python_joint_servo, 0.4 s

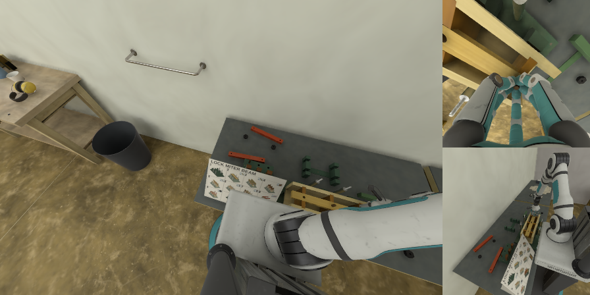R joints 62 35 114 0 32 47, 282 -423 180, 0 0 -100, -33 -94 0, 4, tips 0 -10 145, 10 -4 146, 6 9 146, -6 8 146, -9 -3 146. Torso joints 820. Base. Camera 4 204 950, 48 15 -86, 29 -96 0
arm.servo_j([1.087, 0.602, 1.986, -0.004, 0.554, 0.821])
arm.gripper.move(0.004)
arm.move_thumb(0.000, -0.010, 0.145)
arm.move_index(0.010, -0.004, 0.146)
arm.move_middle(0.006, 0.009, 0.146)
arm.move_ring(-0.006, 0.008, 0.146)
arm.move_little(-0.009, -0.003, 0.146)
torso.move(0.820)
base.move(0.000, 0.000, 0.000)

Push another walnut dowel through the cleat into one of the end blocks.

arm.servo_j([1.087, 0.601, 1.986, -0.005, 0.557, 0.823])
arm.gripper.move(0.006)
arm.move_thumb(0.000, -0.012, 0.145)
arm.move_index(0.012, -0.004, 0.146)
arm.move_middle(0.008, 0.009, 0.146)
arm.move_ring(-0.008, 0.009, 0.146)
arm.move_little(-0.011, -0.002, 0.146)
